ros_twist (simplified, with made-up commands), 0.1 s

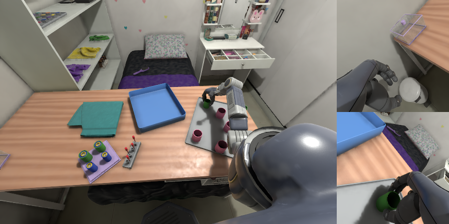R 552 -548 49, 0 0 -100, 100 0 0, 36, tips 15 20 124, 24 71 126, 6 72 125, -10 40 66, -21 39 59. L 342 494 167, 0 0 -100, -61 -80 0, 29, tips 14 -25 124, 24 -69 125, 6 -69 125, -10 -40 66, -21 -39 60. Base. Head -26 49. Camera 103 -35 664, 59 -29 -75, -44 -90 0

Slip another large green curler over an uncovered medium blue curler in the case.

right_twist: {linear: {x: 0.000, y: 0.000, z: 0.061}, angular: {x: 0.00, y: 0.00, z: 0.00}}
right_gripper: {position: 0.020}
right_thumb: {thumb_x: 0.000, thumb_y: 0.030, thumb_z: -0.008}
right_index: {index_x: -0.008, index_y: -0.009, index_z: 0.002}
right_middle: {middle_x: 0.000, middle_y: 0.000, middle_z: 0.000}
right_ring: {ring_x: 0.000, ring_y: -0.011, ring_z: 0.004}
right_little: {little_x: 0.001, little_y: -0.011, little_z: -0.009}
left_twist: {linear: {x: 0.000, y: 0.000, z: 0.000}, angular: {x: 0.00, y: 0.00, z: 0.00}}
left_gripper: {position: 0.029}
left_thumb: {thumb_x: 0.000, thumb_y: 0.000, thumb_z: 0.000}
left_index: {index_x: 0.000, index_y: 0.000, index_z: 0.000}
left_middle: {middle_x: 0.000, middle_y: 0.000, middle_z: 0.000}
left_ring: {ring_x: 0.000, ring_y: 0.000, ring_z: 0.000}
left_little: {little_x: 0.000, little_y: 0.000, little_z: 0.000}
cmd_vel: {linear: {x: 0.000, y: 0.000}, angular: {z: 0.00}}
head: {pan: 0.00, tilt: 0.00}
